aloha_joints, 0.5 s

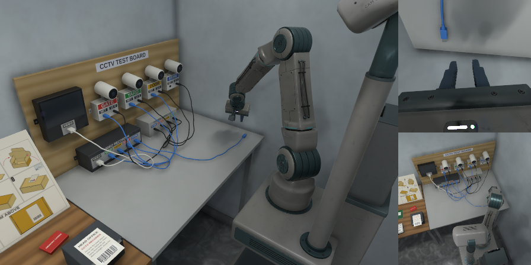R joints 39 19 11 124 -65 28 100, 447 -311 101, 17 -51 -84, 95 30 1, 28. Torso joints 422. Base. Camera -84 785 717, 49 -71 -51, -81 -59 3
[0.680, 0.325, 0.191, 2.158, -1.142, 0.482, 1.746, 0.25, 0.422, 0.000, 0.000, 0.000]

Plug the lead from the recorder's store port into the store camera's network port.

[0.596, 0.368, 0.076, 2.254, -1.350, 0.497, 2.137, 0.25, 0.422, 0.000, 0.000, 0.000]
